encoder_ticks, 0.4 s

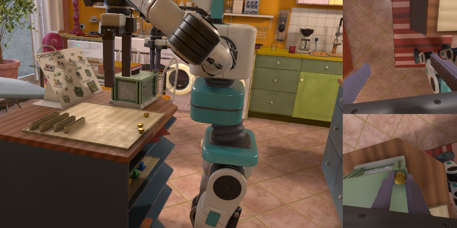R joints 94 84 -83 97 -88 101 135, 395 -496 1032, 0 0 -100, -85 52 0, 24. L joints 154 77 -119 117 -62 114 -138, 311 370 1170, 0 0 -100, 0 -100 0, 128. Torso joints 401. Base. Camera 38 1182 1356, 14 -94 -32, -98 -16 5
3115,3002,1109,3156,1047,3195,3584,24,3797,2921,696,3376,1343,3340,482,128,401,0,0,2048

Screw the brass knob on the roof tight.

3114,3003,1109,3161,1043,3196,3607,21,3798,2921,696,3376,1344,3340,482,128,401,0,0,2048
